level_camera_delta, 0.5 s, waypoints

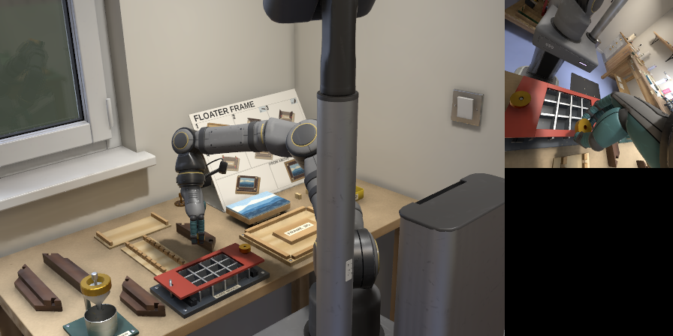R -146 642 1223, -1 99 11, 5 11 -99, 20, tips 13 22 104, 17 55 105, 3 54 105. Base. Camera 749, -1 36 93, 100 4 0

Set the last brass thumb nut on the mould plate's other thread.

R446512399500404500485t501515496i499491498m500494498 B500500500
